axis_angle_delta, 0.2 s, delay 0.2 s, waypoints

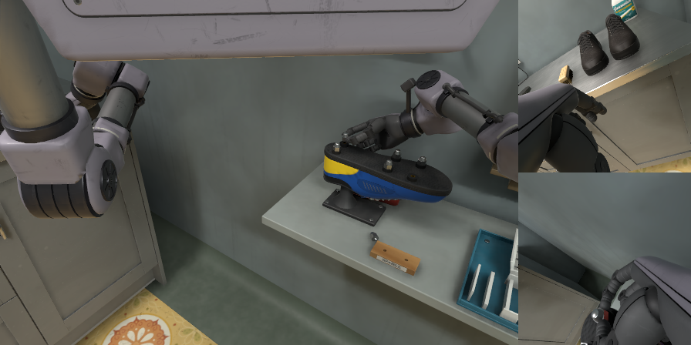R 425 -222 940, -8 92 -38, 90 -10 -42, 4, tips 15 32 109, 22 58 109, 5 45 62, -12 43 55, -28 40 51. L 475 381 953, 10 3 -99, -43 -90 -7, 96, tips 15 12 123, 26 -105 124, 5 -106 125, -16 -106 122, -40 -102 103. Base. Camera -280 17 1320, 84 -5 -54, -6 -100 -1

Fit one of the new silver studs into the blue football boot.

right position: -0.1 0.1 0.1; rotation: 0.25 -0.97 0.04 0.8; gripper: 0.0; thumb: 0.3 1.0 -0.5; index: -0.1 -0.9 -0.5; middle: 0.0 0.0 0.1; ring: 0.0 -0.1 0.1; little: 0.0 0.0 0.1
left position: -0.1 0.1 0.0
base: 0.0 0.0 0.0
